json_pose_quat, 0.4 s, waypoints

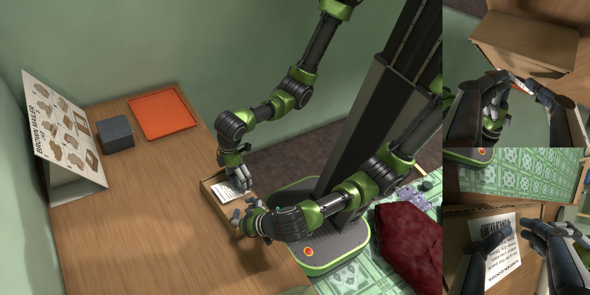R 521 8 87, -13 60 -79, -18 77 62, 12, tips 0 -16 146, 12 14 147, -12 14 147. L 557 81 92, -21 -75 -63, 95 -1 -31, 27, tips 0 23 146, 12 -21 147, -12 -21 146. Base. Camera 915 513 1019, -34 -56 -76, -88 46 5
{"right": {"position": [0.521, 0.008, 0.087], "rotation": [0.033, 0.105, -0.939, -0.326], "gripper": 0.012, "thumb": [0.000, -0.016, 0.146], "index": [0.012, 0.014, 0.147], "middle": [-0.012, 0.014, 0.147]}, "left": {"position": [0.557, 0.081, 0.092], "rotation": [0.183, 0.594, 0.680, -0.387], "gripper": 0.027, "thumb": [0.000, 0.023, 0.146], "index": [0.012, -0.021, 0.147], "middle": [-0.012, -0.021, 0.146]}, "base": [0.000, 0.000, 0.000]}

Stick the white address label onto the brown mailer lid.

{"right": {"position": [0.521, 0.006, 0.078], "rotation": [0.037, 0.102, -0.940, -0.323], "gripper": 0.038, "thumb": [0.000, -0.041, 0.150], "index": [0.012, 0.015, 0.147]}, "left": {"position": [0.553, 0.084, 0.080], "rotation": [0.176, 0.598, 0.684, -0.378], "gripper": 0.028, "middle": [-0.012, -0.021, 0.147]}, "base": [0.000, 0.000, -0.001]}
